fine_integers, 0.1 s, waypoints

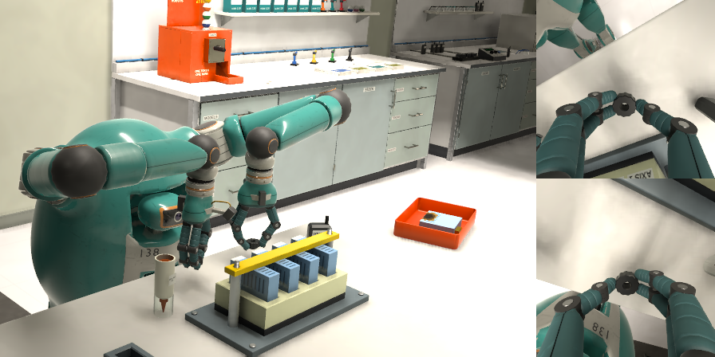R 305 -43 53, -1 0 -100, 43 -90 0, 24, tips 0 -20 145, 12 20 146, -12 21 147. L 304 133 48, -1 -1 -100, 49 87 -1, 24, tips 0 21 145, 12 -20 147, -12 -20 147. Base. Camera 1349 -989 676, -64 71 -30, 72 69 7
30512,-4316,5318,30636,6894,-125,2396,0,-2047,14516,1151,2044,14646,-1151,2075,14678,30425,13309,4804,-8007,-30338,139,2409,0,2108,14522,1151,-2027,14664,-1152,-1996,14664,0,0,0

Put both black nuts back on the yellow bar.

30919,-4441,7898,30103,8914,-128,945,0,-433,13896,1151,841,14289,-1152,685,14180,30848,13354,7081,-7000,-30573,130,977,0,609,13992,1151,-753,14274,-1152,-601,14265,11,10,3
